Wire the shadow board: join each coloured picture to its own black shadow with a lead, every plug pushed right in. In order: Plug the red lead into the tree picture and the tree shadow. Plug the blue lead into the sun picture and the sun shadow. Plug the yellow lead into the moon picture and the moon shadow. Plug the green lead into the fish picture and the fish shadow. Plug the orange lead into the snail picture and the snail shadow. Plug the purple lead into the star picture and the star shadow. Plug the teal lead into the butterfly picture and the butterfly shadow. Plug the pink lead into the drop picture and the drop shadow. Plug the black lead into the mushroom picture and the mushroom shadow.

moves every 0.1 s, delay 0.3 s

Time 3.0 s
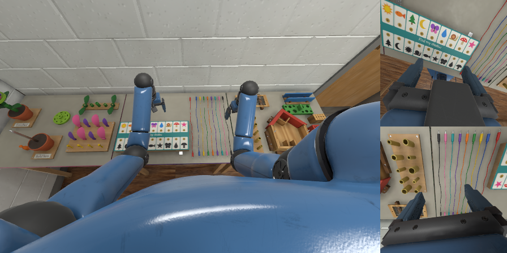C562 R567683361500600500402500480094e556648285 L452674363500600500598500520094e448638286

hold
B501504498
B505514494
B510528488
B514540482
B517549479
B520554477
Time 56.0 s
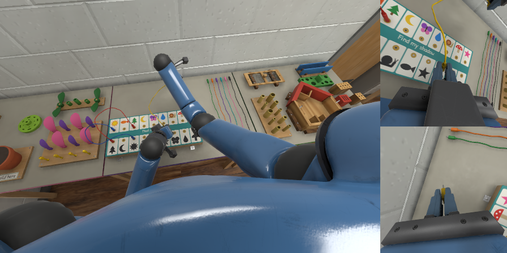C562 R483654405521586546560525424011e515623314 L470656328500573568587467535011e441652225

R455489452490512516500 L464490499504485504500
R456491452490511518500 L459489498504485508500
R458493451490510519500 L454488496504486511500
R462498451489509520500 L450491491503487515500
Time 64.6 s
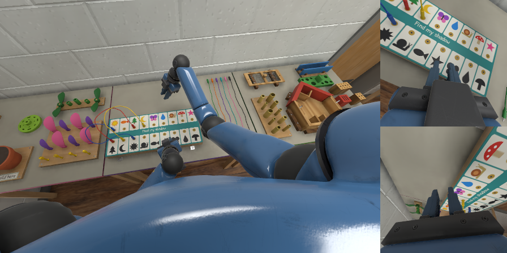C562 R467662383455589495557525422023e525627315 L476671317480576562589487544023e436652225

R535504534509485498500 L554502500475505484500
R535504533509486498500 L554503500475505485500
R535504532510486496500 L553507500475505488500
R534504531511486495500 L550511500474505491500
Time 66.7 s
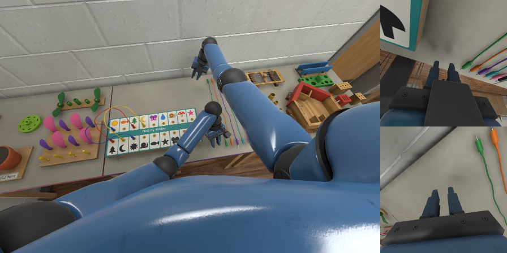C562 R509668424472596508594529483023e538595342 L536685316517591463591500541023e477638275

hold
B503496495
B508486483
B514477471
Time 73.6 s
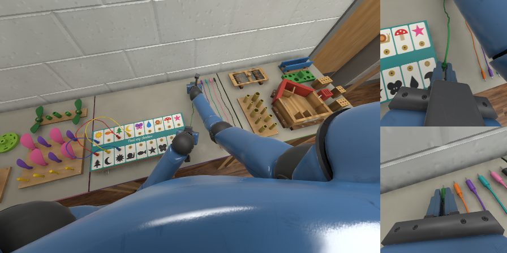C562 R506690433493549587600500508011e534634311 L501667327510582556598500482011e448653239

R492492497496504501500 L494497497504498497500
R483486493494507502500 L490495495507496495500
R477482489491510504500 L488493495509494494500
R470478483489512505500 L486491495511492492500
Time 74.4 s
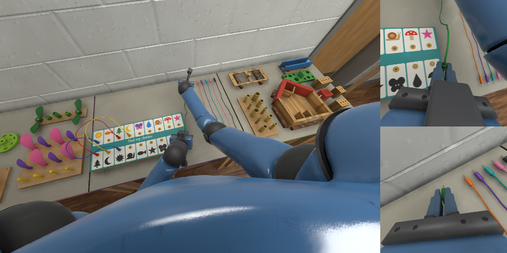C562 R494681427503563577599507490011e528632310 L495663324512570570599490492011e440652229

R456469463485514508500 L483485499512490490500
R456472461485514508500 L482486499511490490500
R455474459485514508500 L481486499511490491500
R454476457485513509500 L479487500510489492500
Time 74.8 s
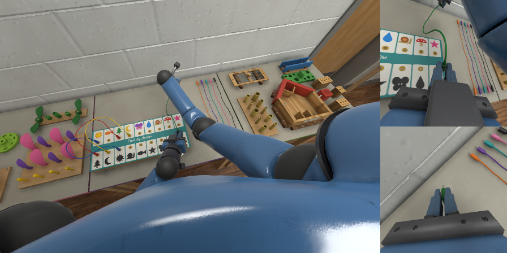C562 R478670415510577563594512469011e516626311 L488658323511555583597477502011e430650219

R454478456486513509500 L478487501509489493500
R454480455487513510500 L477488501507488495500
R454480453488512510500 L475490501506487498500
R455481452488512511500 L473492500505486500500
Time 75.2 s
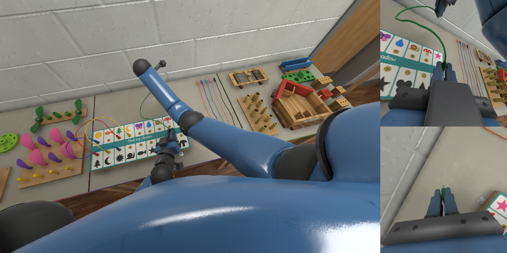C562 R455657394510591539582515445011e504617312 L478652323503538592591461514011e424647212

R455481451488512512500 L472493498504485502500
R456482450489512513500 L470495496502484504500
R456482450490512513500 L468498494501484505500
R457483450490511514500 L465502492498484506500
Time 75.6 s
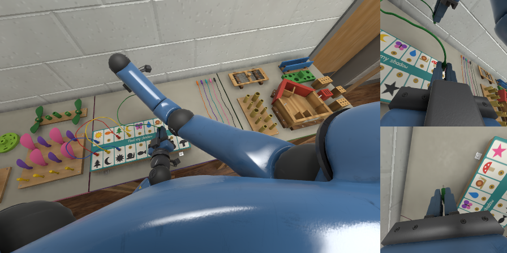C562 R435649373501598521568515428011e494610310 L467647323485530594586457528011e422646211

R457486450489511516500 L462507491494485508500
R457495450488511516500 L463517490490486509500
R457504452488511515500 L467527491486488509500
R460521457488510514500 L474534493484491508500
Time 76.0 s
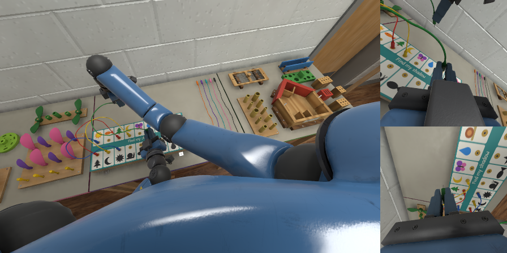C562 R416641351483598507551515415011e488608304 L452647320461529587580464548011e423646210

R466538465488508512500 L482536495485494505500
R476548475490506509500 L489531497487496502500
R484551484493505507500 L494525499489498501500
R492547491496505506500 L496519499492499501500
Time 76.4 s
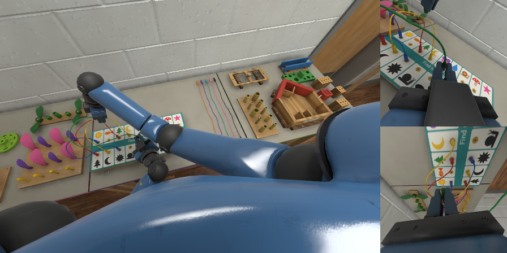C562 R398646331463593494534508406011e486612296 L438660317443539572574486566011e427646209

R496538495497504504500 L498514499495499500500
R499528498498502502500 L499509499496499500500
R500517499499501502500 L499505499497500500500
R501508500500501501500 L499503500
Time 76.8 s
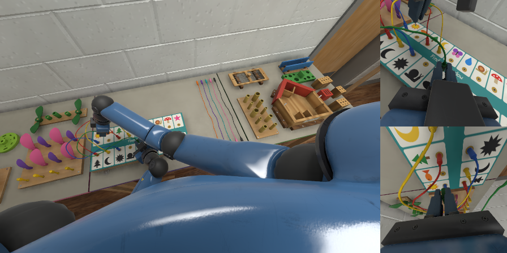C562 R392665324454588488527501404011e489618292 L436670316440547565572497569011e430647209

L500501500
R500500500
hold
hold
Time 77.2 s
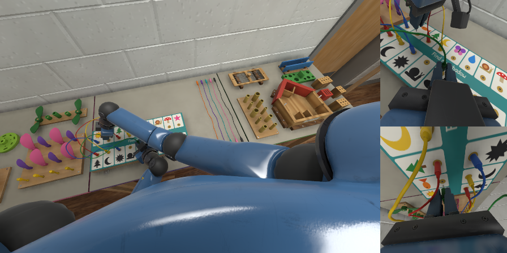C562 R391673323452587488525500403011e490619292 L435673316440550562572500569011e431648210

hold
L501499500
hold
hold
hold
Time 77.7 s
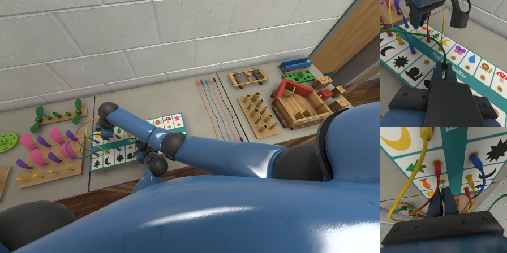C562 R391673323452587488524500403011e490619292 L435673316440550562572500569011e431648210

R501503501 L500503501
R501506501 L499507501
R500507501 L499507500
R500506500 L500506499
R501507499 L500507500
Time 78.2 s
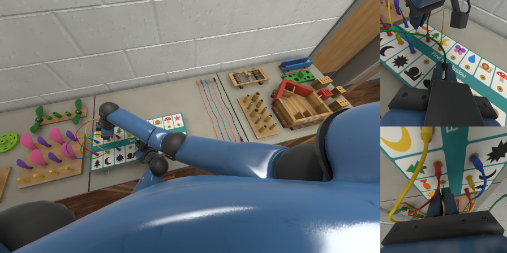C562 R391674323452587488525500403011e490619292 L435673316440550562572500569011e431648210

R501508499 L500507500499500500500
R500506500500500499500 L500505500
R501505500
hold
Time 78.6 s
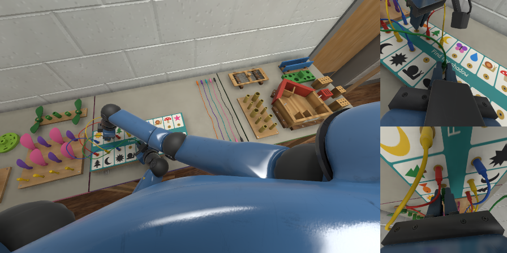C562 R391677323451587488524500403011e490619292 L435677316440550562572500569011e431648210

hold
hold
hold
hold
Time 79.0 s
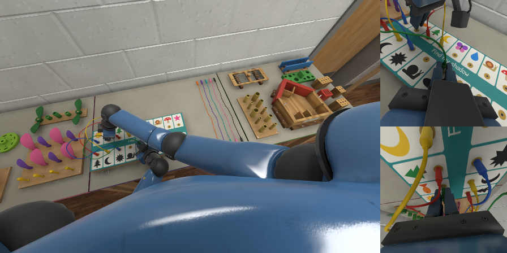C562 R391677324452587488524500403011e489619292 L435677316440550562572500569011e431648210

hold
hold
hold
R501506499 L500504500
